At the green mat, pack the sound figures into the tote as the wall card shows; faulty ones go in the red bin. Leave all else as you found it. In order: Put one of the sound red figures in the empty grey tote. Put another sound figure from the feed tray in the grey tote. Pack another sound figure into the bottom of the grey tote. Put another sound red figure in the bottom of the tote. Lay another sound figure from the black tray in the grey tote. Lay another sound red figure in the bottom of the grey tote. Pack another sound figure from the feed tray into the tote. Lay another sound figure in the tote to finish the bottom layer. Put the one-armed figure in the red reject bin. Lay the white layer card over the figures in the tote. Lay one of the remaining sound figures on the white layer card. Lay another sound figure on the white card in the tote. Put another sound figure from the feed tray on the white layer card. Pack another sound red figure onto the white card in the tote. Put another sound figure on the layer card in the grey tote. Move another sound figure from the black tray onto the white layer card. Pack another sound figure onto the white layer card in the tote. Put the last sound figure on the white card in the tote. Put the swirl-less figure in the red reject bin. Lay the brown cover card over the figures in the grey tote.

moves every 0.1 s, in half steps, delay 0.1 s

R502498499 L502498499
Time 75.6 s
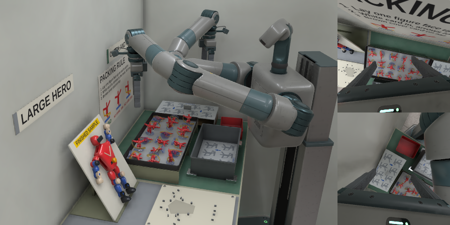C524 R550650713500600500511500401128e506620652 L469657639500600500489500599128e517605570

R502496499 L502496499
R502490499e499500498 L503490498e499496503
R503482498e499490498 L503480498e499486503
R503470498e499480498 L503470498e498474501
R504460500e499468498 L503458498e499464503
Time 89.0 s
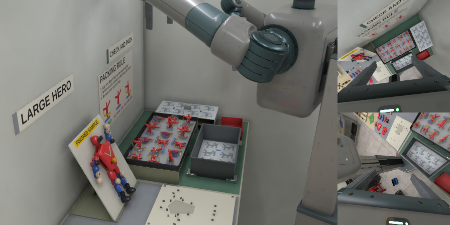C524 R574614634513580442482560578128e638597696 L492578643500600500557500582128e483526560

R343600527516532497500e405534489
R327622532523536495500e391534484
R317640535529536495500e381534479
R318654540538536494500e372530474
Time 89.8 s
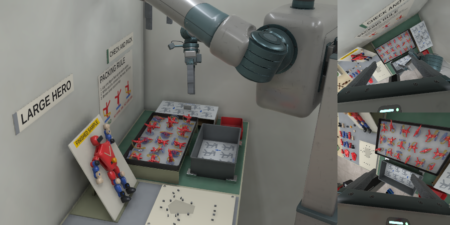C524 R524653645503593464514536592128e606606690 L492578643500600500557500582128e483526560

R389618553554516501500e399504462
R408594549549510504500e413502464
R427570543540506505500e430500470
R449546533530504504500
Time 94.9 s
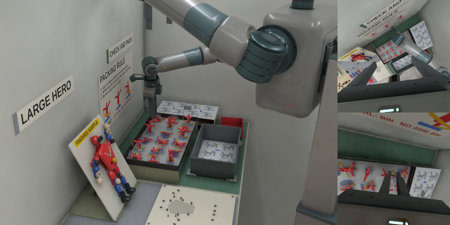C524 R486690679505597523525476594019e566608670 L492578643500600500557500582128e483526560

R641452463490590505500
R661476459491602503500
R669496456491608501500
R672510454494610498500
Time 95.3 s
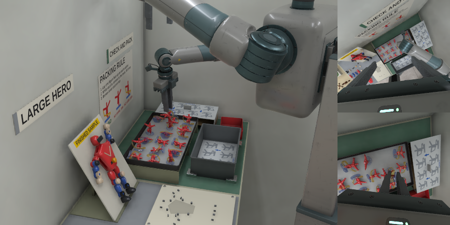C524 R506683674510598515563482575019e581608680 L492578643500600500557500582128e483526560

R672520454496612494500
R670526454496612492500
R667530455499610489500
R663532456500604487500
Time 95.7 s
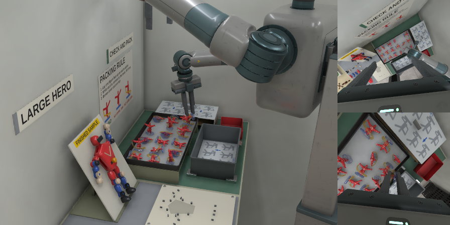C524 R532686668516599505594483529019e600615685 L492578643500600500557500582128e483526560

R646532461502588488500
R623528466501570490500
R591522474501546492500
R563514481
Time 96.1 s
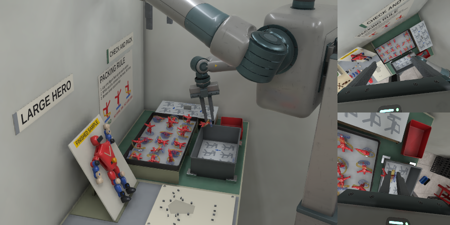C524 R553691662522598496596478484019e619620686 L492578643500600500557500582128e483526560

R535508489
hold
hold
hold
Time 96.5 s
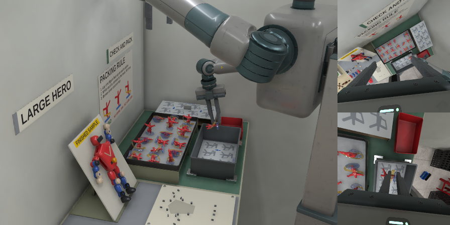C524 R559692661523597494594476477019e625621686 L492578643500600500557500582128e483526560

hold
R502510494
R502524494500502500500
R503552492
R502574494
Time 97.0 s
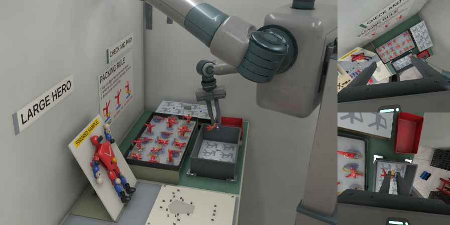C524 R559694661523597494594476477019e626622685 L492578643500600500557500582128e483526560

R501586496
R501586496
R501576498
R501562498
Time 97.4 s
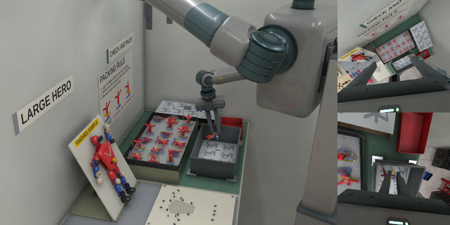C524 R559707660524597494594475477019e625626682 L492578643500600500557500582128e483526560

R501546498
R501530498
hold
R501506498502500501510
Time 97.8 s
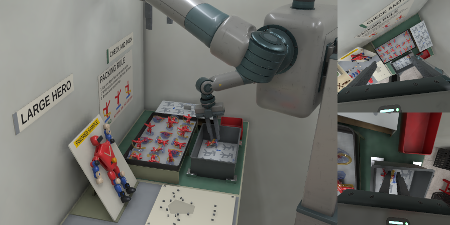C524 R560714660523597494594476477019e625629680 L492578643500600500557500582128e483526560

R499500497502500501506
hold
hold
R501498496
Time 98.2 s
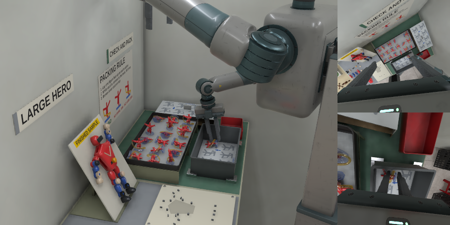C524 R559715660523597495594476476025e625630680 L492578643500600500557500582128e483526560

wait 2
R501482498
R499460497
R485426495499498504500
R465398490500496506500
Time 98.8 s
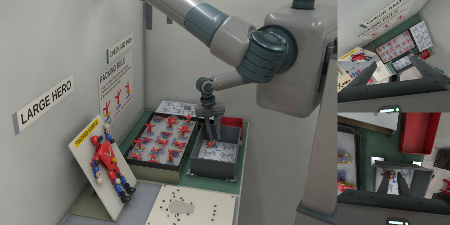C524 R559712660523597495594476476025e625629680 L492578643500600500557500582128e483526560

R429388485501492511500
R396392478501488515500
R366410472502486518500
R348428468502484518532
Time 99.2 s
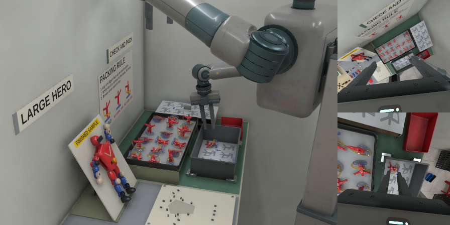C524 R549697658517598496596482480025e621625683 L492578643500600500557500582128e483526560

R339446465502484518500
R333460463504484518500
R333474463504486520500
R339488463504486520500
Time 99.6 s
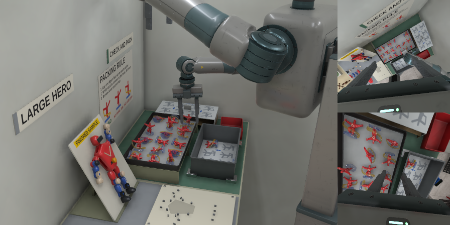C524 R524689654509600498599491488057e603625680 L492578643500600500557500582128e483526560

R365500469503488516500
R394510475502492511500
R434514484
R463514490503498505500
